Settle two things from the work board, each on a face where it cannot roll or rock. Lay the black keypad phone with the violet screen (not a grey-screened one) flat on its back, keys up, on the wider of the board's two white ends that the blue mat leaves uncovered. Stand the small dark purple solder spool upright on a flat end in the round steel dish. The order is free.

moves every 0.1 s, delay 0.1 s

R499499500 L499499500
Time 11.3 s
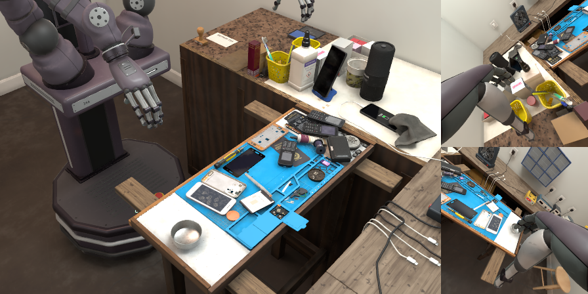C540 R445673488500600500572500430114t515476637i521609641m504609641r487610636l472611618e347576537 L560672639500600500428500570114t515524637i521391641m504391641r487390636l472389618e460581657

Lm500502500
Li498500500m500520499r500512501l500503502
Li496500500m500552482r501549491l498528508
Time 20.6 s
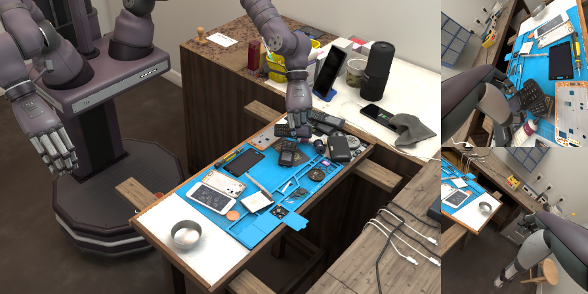C540 R402672444500600500572500430114t515476637i521609641m504609641r487610636l472611618e342578534 L552711515515599499509500600027t515488639i515430641m507462566r490463557l477464552e495618604

L441499459498494500500
L441498459498494500500
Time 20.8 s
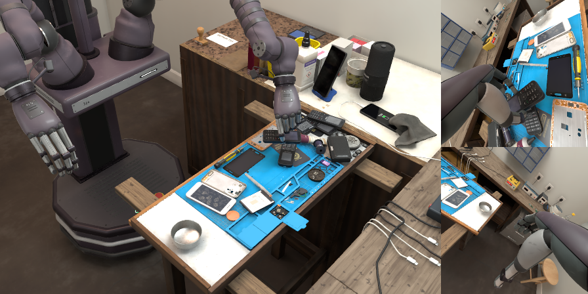C540 R402672444500600500572500430114t515476637i521609641m504609641r487610636l472611618e342578534 L542711509514599498506501600027t515488639i515430641m507462566r490463557l477464552e491614601

L441499458498494500500
L441499458498494500500
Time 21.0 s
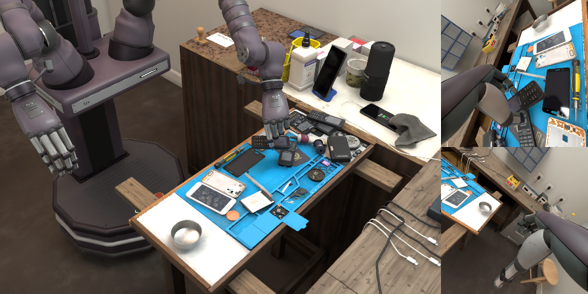C540 R402672444500600500572500430114t515476637i521609641m504609641r487610636l472611618e342578534 L533711502514599498503502600027t515488639i515430641m507462566r490463557l477464552e485611596

L441499459498493500500
L441498459497493500500
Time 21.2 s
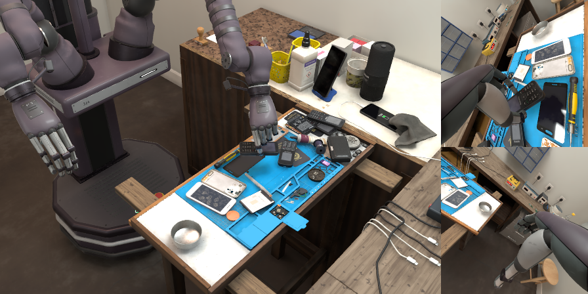C540 R402672444500600500572500430114t515476637i521609641m504609641r487610636l472611618e342578534 L524711495514599497499503600027t515488639i515430641m507462566r490463557l477464552e479608590

L441498459497493499500
L441498459497494499500
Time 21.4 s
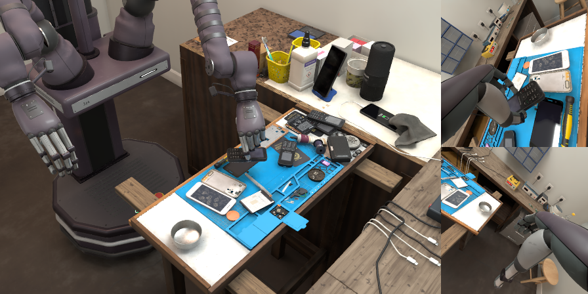C540 R402672444500600500572500430114t515476637i521609641m504609641r487610636l472611618e342578534 L515711488514599496495504600027t515488639i515430641m507462566r490463557l477464552e472607584

L441499458498494499500
L441498458498494499500
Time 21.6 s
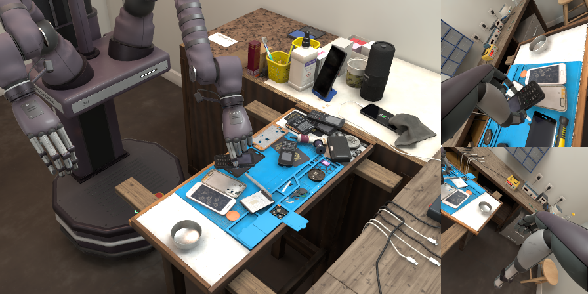C540 R402672444500600500572500430114t515476637i521609641m504609641r487610636l472611618e342578534 L506711481515599495492506600027t515488639i515430641m507462566r490463557l477464552e463606578

L441498458498493500500
L441498459498493500500t502487499i501514496
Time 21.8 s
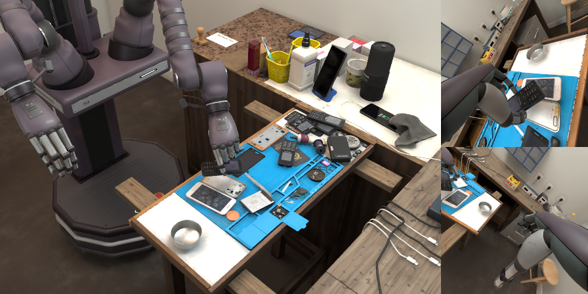C540 R402672444500600500572500430114t515476637i521609641m504609641r487610636l472611618e342578534 L497711475515599495489507599027t515488639i515430641m507462566r490463557l477464552e453607572

L441499459497494500500
L441500459497494499500
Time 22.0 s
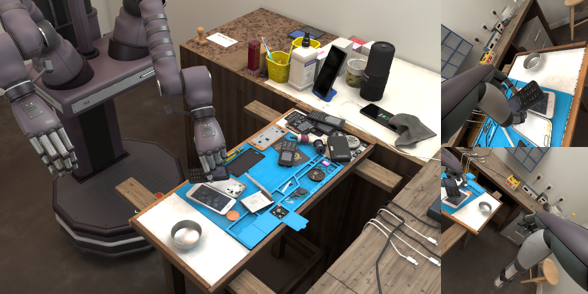C540 R402672444500600500572500430114t515476637i521609641m504609641r487610636l472611618e342578534 L488711468515599495485507599027t516489639i515430641m507462566r490463557l477464552e443609566

L443507460498495499500
L445515461
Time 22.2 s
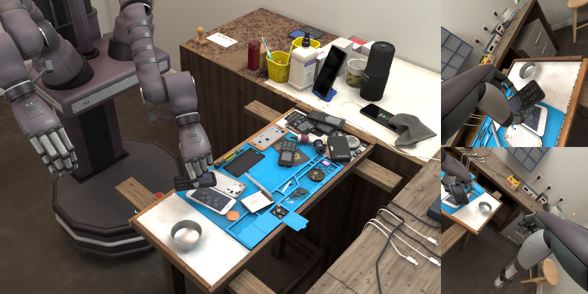C540 R402672444500600500572500430114t515476637i521609641m504609641r487610636l472611618e342578534 L479711461515599494482509598027t516489640i515430640m507462566r490463557l477464552e434612562

L451523466
L459528472499499500500
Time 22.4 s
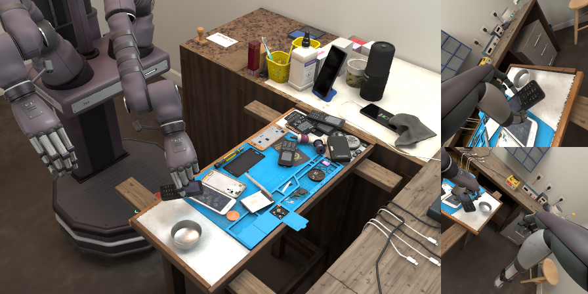C540 R402672444500600500572500430114t515476637i521609641m504609641r487610636l472611618e342578534 L470714455516599494480509597027t516489640i515430640m507462566r490463557l477464552e425618558

L471530481
L482531489
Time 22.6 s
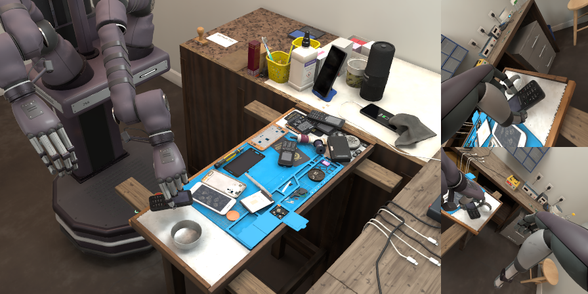C540 R402672444500600500572500430114t515476637i521609641m504609641r487610636l472611618e342578534 L464718450516599494479509597027t516489640i515430640m507462566r490463557l477464552e420624555

L491527495
L496523498
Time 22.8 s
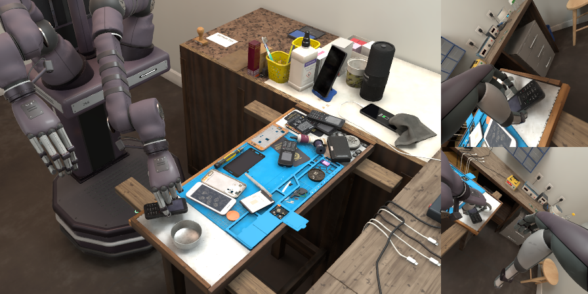C540 R402672444500600500572500430114t515476637i521609641m504609641r487610636l472611618e342578534 L461723448516599494479510597027t516489640i515430640m507462566r490463557l477464552e417629553

L499516500
L500511500
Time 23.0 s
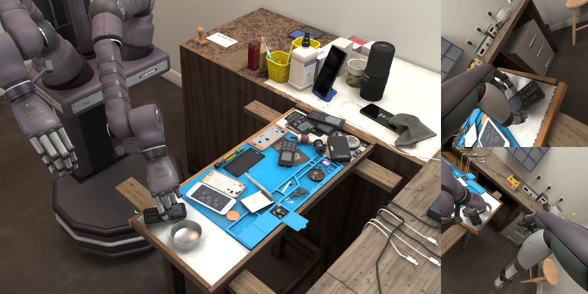C540 R402672444500600500572500430114t515476637i521609641m504609641r487610636l472611618e342578534 L461727448516599494479510597027t516489640i515430640m507462566r490463557l477464552e416633552

L500506501
hold
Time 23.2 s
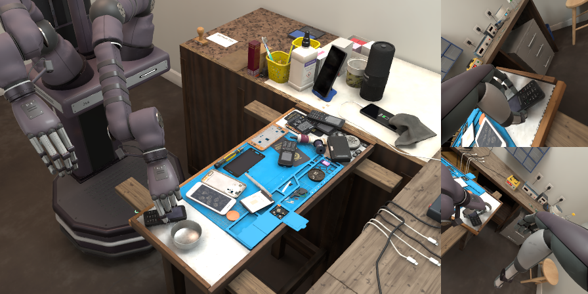C540 R402672444500600500572500430114t515476637i521609641m504609641r487610636l472611618e342578534 L461729448516599493479510597027t516489640i515430640m507462566r490463557l477464552e416634552

hold
Lt500490499i501510498
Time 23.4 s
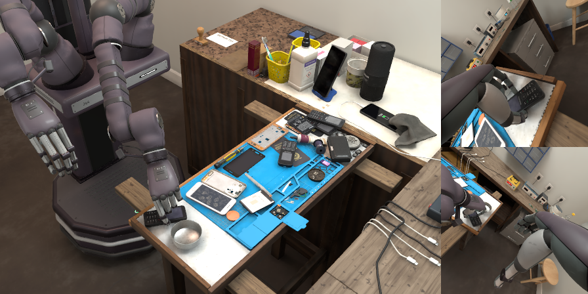C540 R402672444500600500572500430114t515476637i521609641m504609641r487610636l472611618e342578534 L461729448516599493479510597027t516489640i515430640m507462566r490463557l477464552e417635552

Lt500497500i500503499
Lt500501500i500499500
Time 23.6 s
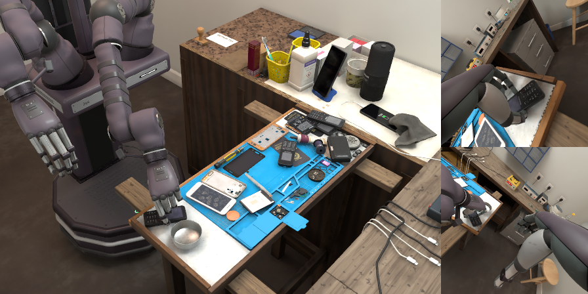C540 R402672444500600500572500430114t515476637i521609641m504609641r487610636l472611618e342578534 L461729448516599493479510597028t516489640i515430641m507462566r490463557l477464552e417635552

Lt500503500i500497500
L500501502t500505500i500496500
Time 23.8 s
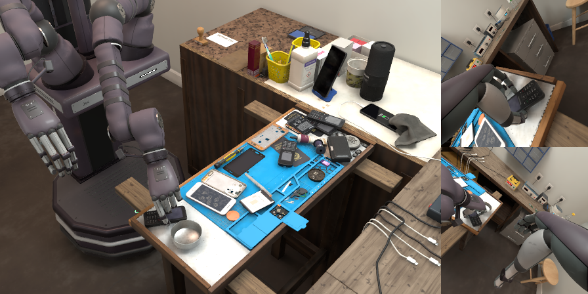C540 R402672444500600500572500430114t515476637i521609641m504609641r487610636l472611618e342578534 L461729447516599493479510597029t516489640i515428641m507462566r490463557l477464552e417635552

Lt500507500i500493500m500502506r500502505l501502504
Lt500507500i500495500m500503509r501504508l501502505
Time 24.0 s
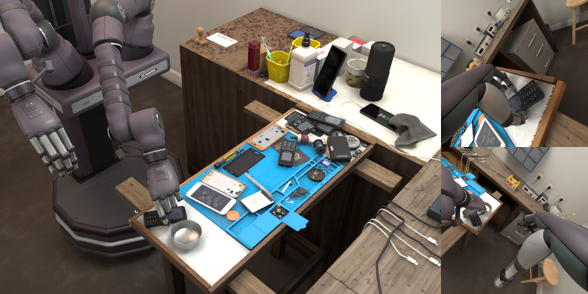C540 R402672444500600500572500430114t515476637i521609641m504609641r487610636l472611618e342578534 L461729447516599493479510597032t515491639i515425641m507462566r490463558l477465552e417635552

Lt500507500m500502509r501504508l500502505
L500499502m500501507r500501506l500501506
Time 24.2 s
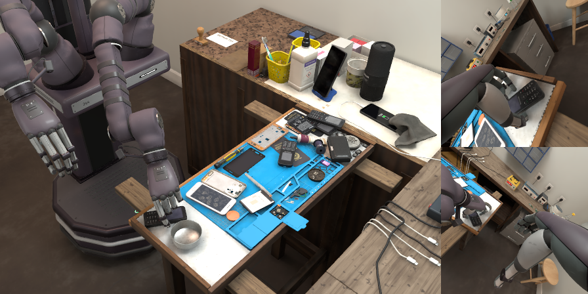C540 R402672444500600500572500430114t515476637i521609641m504609641r487610636l472611618e342578534 L461729447516599493479510597036t515494639i515421641m507465573r491467564l478466556e417635552

L500490502t500504500r500500504l500502505
L501478503500499500500t500498500i500506500m500500503r500500503l500501504
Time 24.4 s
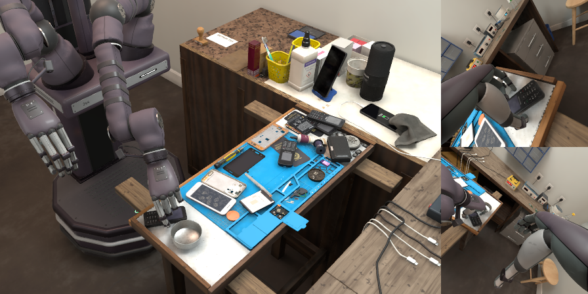C540 R402672444500600500572500430114t515476637i521609641m504609641r487610636l472611618e342578534 L461729447516599493479510597038t515497639i515421641m507465578r491467567l477467560e417635552

L507461506499496499500t500490500i500512500
L515449510499492498500t500489500i500512500l500500501
